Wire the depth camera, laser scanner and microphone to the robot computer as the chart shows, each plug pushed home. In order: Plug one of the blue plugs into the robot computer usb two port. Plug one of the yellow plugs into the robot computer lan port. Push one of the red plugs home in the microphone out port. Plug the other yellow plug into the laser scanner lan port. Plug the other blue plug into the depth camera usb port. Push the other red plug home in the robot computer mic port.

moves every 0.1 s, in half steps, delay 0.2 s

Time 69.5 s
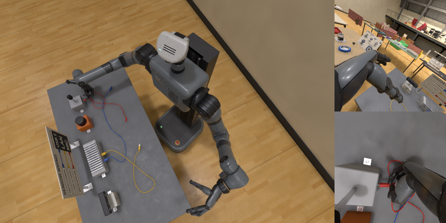C569 R333811399502562421503579562000t514540605i525554610m506544565r487541558e419753445 L518721234411544511513502599096t517513622i529394623m506393625r482393621e569767315

R485502484
R485500481 L493500498
R485498484
R484494487 L492502496
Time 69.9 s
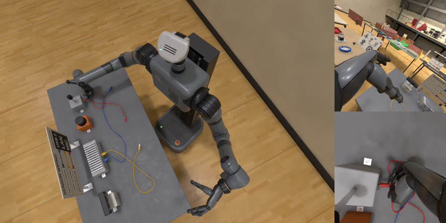C569 R333812399501562421502579562000t514540605i524553610m506545564r487542557e419753445 L519721234411544511513502599096t517513622i529394623m506393625r482393621e569767315

hold
hold
hold
R483492488 L493502495
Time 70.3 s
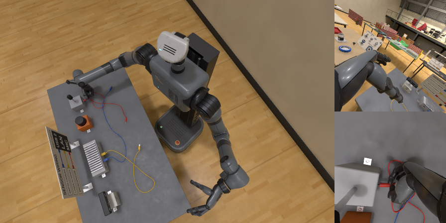C569 R333812399502562421502579562000t514540605i525554610m506545564r487542557e419753445 L518721234411544511513502599096t517513622i529394623m506393625r482393621e569767315

R481488487 L493502495
R480488488
R480488491
R480492491
R480496491
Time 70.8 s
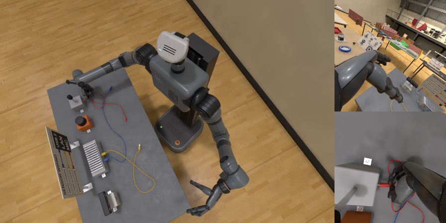C569 R333811399502562421502579562000t514540605i525554610m506545564r487542557e419753445 L518721234411544511513502599096t517513622i529394623m506393625r482393621e569767315

R480500488
R481502487
R482504484
R483504483
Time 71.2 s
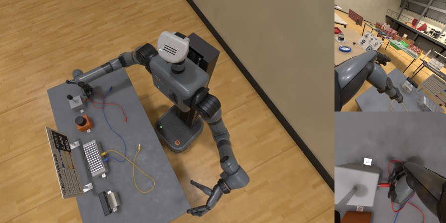C569 R333811399502562421502579562000t514540605i525554610m506545564r487542557e419753445 L519721233411544511513502599096t517513622i529394623m506393625r482393621e569767315

R485500481
R485498481
R483496485
R483494488
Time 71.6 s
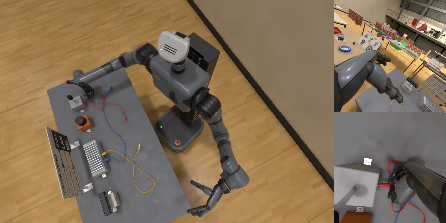C569 R333812398501562421502579562000t514540605i525554609m506545564r487542557e419753445 L519721234411544511513502599096t517513622i529394623m506393625r482393621e569767315

R481494487
hold
R481494487
hold
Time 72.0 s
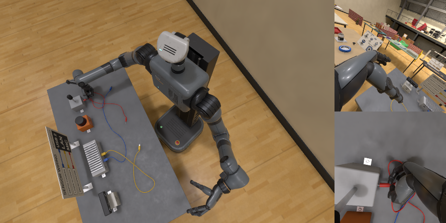C569 R333812399502562421502579562000t514540605i525554609m506545564r487542557e419753445 L518721233411544511513502599096t517513622i529394623m506393625r482393621e569767315

hold
R481492487
R480488485
R480488488
R478488489
R477492491
R477496491
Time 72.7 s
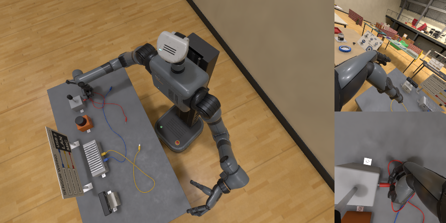C569 R333811399502562421503579562000t514540605i525554610m506545564r487542557e419753445 L518721234411544511513502599096t517513622i529394623m506393625r482393621e569767315

R478498489
R479502486
R482504484
R482504481
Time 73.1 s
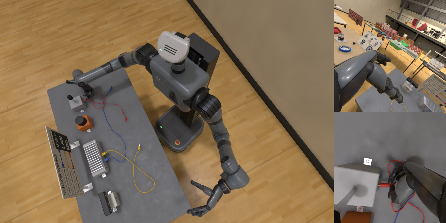C569 R333811399502562421502579562000t514540605i525554610m506545564r487542557e419753445 L519721233411544511513502599096t517513622i529394623m506393625r482393621e569767315

R484502480
R482498481
R482496484
R481494487497498503500
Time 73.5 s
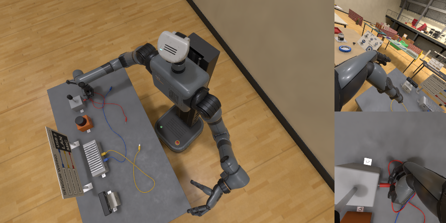C569 R333812398501562421502579562000t514540605i525554609m506545564r487542557e419753445 L519721234411544511513502599096t517513622i529394623m506393625r482393621e569767315

L495500497
R480494485
hold
R481494487 L492502496
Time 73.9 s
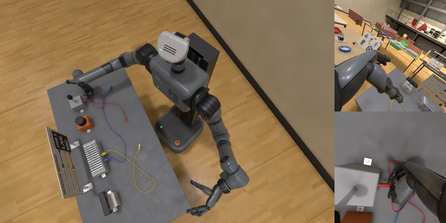C569 R333812399501562421502579562000t514540605i525554609m506545564r487542557e419753445 L518721234411544511513502599096t517513622i529394623m506393625r482393621e569767315

hold
hold
R480490485
R480488485
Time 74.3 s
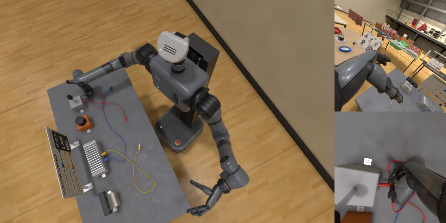C569 R333812399502562421502579562000t514540605i525554609m506545564r487542557e419753445 L518721234411544511513502599096t517513622i529394623m506393625r482393621e569767315

R480488488
R478488489
R478492489
R478496489
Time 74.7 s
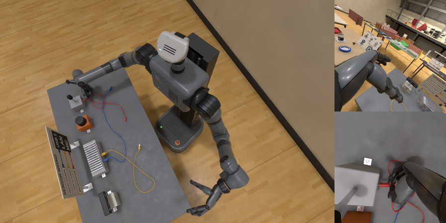C569 R333811399502561421503579561000t514541605i525554610m506545564r487542557e419753445 L518721234411544511513502599096t517513622i529394623m506393625r482393621e569767315

R478500489
R480502488
R482504484
R482504481
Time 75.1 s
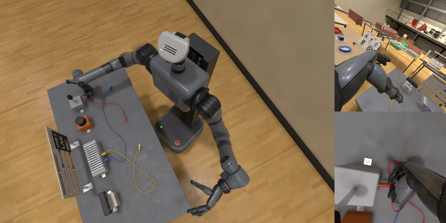C569 R332811399502561421502579561000t514540605i525554610m506545564r487542557e419753445 L519721234411544511513502599096t517513622i529394623m506393625r482393621e569767315

R484500480
R485498481
R482496484
R481494487
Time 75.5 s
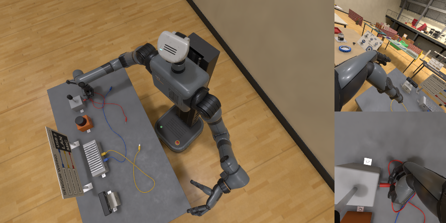C569 R333812398501562421502579562000t514540605i525554609m506545564r487542557e419753445 L518721234411544511513502599096t517513622i529394623m506393625r482393621e569767315

L496502495
hold
R481494487 L493502498
hold
hold
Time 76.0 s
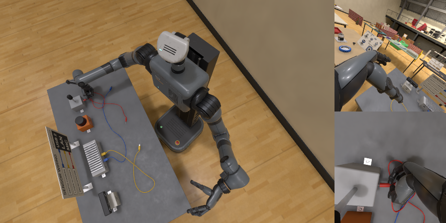C569 R333812398502562421502579562000t514540605i525554609m506545564r487542557e419753445 L519721234411544511513502599096t517513622i529394623m506393625r482393621e569767315

R487494487
R493494488
R496494488
R496492488
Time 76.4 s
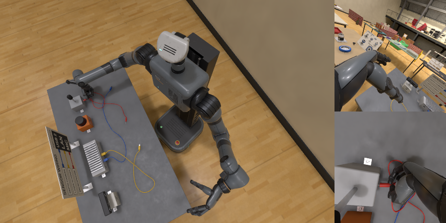C569 R333811398501561421502579562000t514540605i525554610m506545564r487542557e419753445 L518721234411544511513502599096t517513622i529394623m506393625r482393621e569767315

R493490488
R489490486
R486492483
R486494483
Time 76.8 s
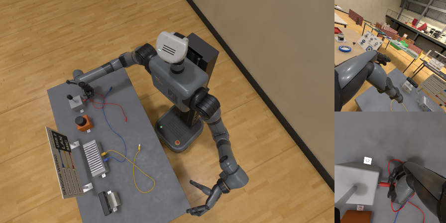C569 R333811398502561421502579561000t515540605i525554610m506545564r487542557e420753445 L518721234411544511513502599096t517513622i529394623m506393625r482393621e569767315

R486494483
hold
hold
R487488485 L496502495
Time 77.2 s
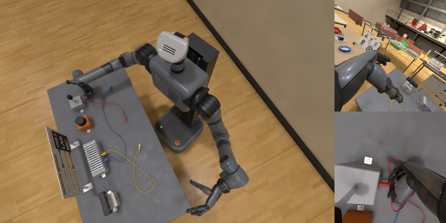C569 R333811398502561421502579561000t515540605i525554610m506545564r487542557e419753445 L518721234411544511513502599096t517513622i529394623m506393625r482393621e569767315

R487486485
R489488483
R493492482
R492496484
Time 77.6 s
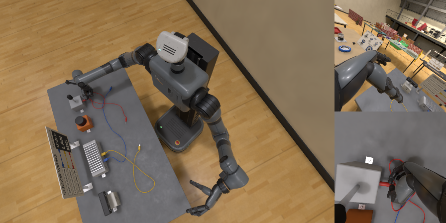C569 R332811397502561421502579561000t515540605i525554610m506545564r487542557e419753445 L518721234411544511513502599096t517513622i529394623m506393625r482393621e569767315

R490498485
R489496486
R488494489
hold
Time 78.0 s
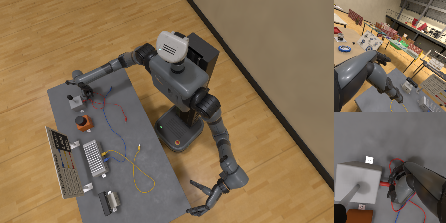C569 R332811397501561421502579561000t516540605i525555610m506545564r487542557e419753444 L518721234411544511513502599096t517513622i529394623m506393625r482393621e569767315

hold
hold
R494496492
R497498497
R500500500
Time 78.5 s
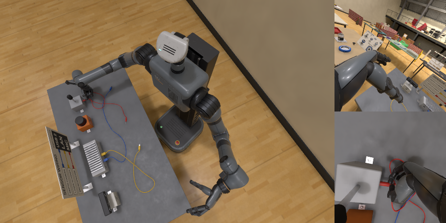C569 R332811397502561421502579561000t515540605i525554610m506545564r487542557e419753444 L518721234411544511513502599096t517513622i529394623m506393625r482393621e569767315

R504502502
hold
R504500502 L500500500
hold
